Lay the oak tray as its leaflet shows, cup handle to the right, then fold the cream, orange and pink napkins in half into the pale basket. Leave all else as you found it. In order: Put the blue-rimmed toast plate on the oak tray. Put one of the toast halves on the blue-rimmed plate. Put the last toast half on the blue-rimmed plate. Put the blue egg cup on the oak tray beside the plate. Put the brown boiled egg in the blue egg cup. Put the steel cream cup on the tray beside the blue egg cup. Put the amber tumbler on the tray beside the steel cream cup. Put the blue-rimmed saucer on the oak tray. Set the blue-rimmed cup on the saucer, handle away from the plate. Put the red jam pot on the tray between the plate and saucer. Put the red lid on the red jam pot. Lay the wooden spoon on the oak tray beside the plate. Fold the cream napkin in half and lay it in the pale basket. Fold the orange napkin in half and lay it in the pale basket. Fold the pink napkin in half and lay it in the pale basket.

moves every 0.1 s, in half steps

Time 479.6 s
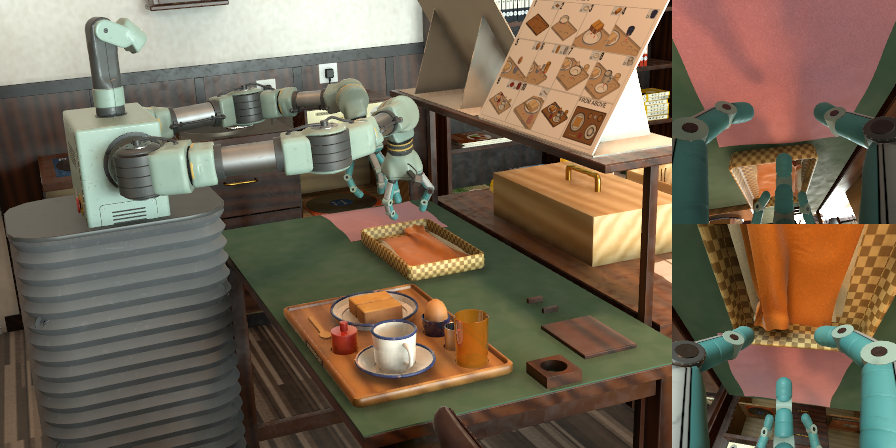C518 R531654767505596527402499521065t500460647i535520646m465520647e487600691 L516655811519596481568501574064t500540647i535480647m465480647e436602838

R476498581500500508500 L485504572493502510500
R479502575501500510500 L486506565494502509500
R479506567500500511500 L486508557496502507500
R481512557 L486510548497502506500
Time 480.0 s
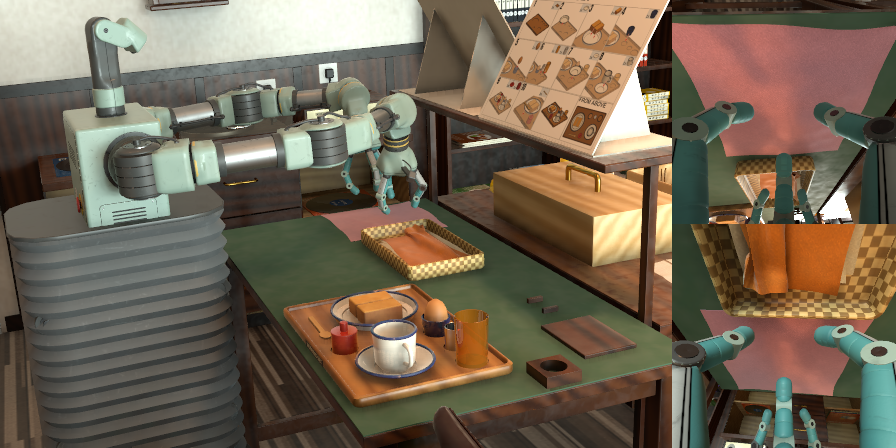C518 R527655779499596526403493521065t500460647i535520646m465520647e485600705 L514656821515596477568507573064t500540647i535480647m465480647e435602840

R483514548500500506500 L488512541
R486516540499498504500 L489512534499500504500
R489516531 L490512527499500504500
R492514523 L490510521
